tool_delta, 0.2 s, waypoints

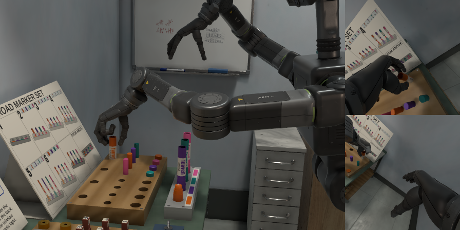R 57 188 1593, 0 100 0, -100 0 8, 96, tips 15 -12 123, 21 106 124, 4 106 125, -13 107 122, -28 104 102. L -173 426 1337, 0 100 0, 99 0 -14, 30, tips 15 -24 124, 24 -69 125, 6 -69 125, -10 -40 66, -21 -39 59. Base. Camera 481, 1 24 97, 100 -3 0

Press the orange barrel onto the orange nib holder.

R499500500500500500500 L499500513500500500501t500500500i500499500m500500500r500500500l500500500 B500500500
